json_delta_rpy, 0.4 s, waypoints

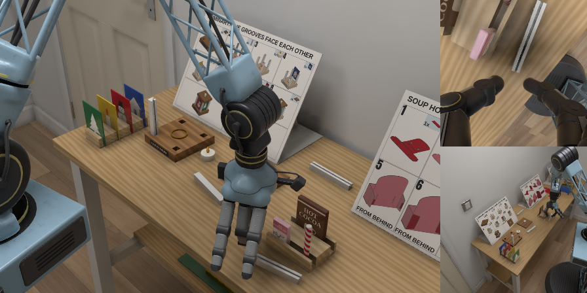R 422 -305 82, 3 0 -100, -96 -26 -3, 27, tips 0 -26 176, 30 125 157, 0 24 178, -30 123 158. Camera -317 -746 875, 68 47 -57, 57 -82 -1

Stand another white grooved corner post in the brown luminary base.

{"arm": {"position": {"x": -4.8, "y": -11.3, "z": -62.5}, "rotation": {"roll": -0.2, "pitch": 0.8, "yaw": -2.6}, "thumb": {"thumb_x": 0.0, "thumb_y": 0.0, "thumb_z": -0.1}, "index": {"index_x": 0.0, "index_y": -0.1, "index_z": 0.1}, "middle": {"middle_x": 0.0, "middle_y": 0.1, "middle_z": -0.1}, "ring": {"ring_x": 0.0, "ring_y": 2.1, "ring_z": -1.5}}}
